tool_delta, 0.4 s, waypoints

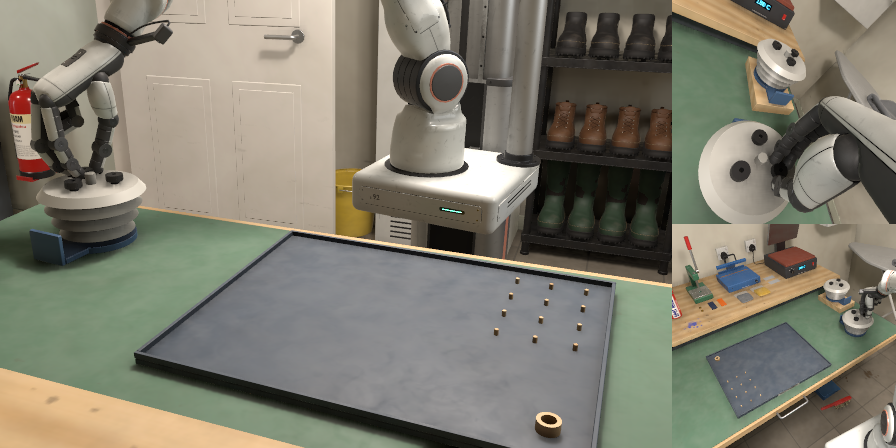R -402 321 1074, 1 100 -1, -82 0 -57, 13, tips 16 45 176, 34 77 178, 9 82 178, -14 61 79, -31 60 72. Base. Camera 1263, 0 36 93, 100 0 0

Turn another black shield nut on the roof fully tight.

R500500500499500529487t510527491i497488495m499487494r500500500l501500500 B500500500
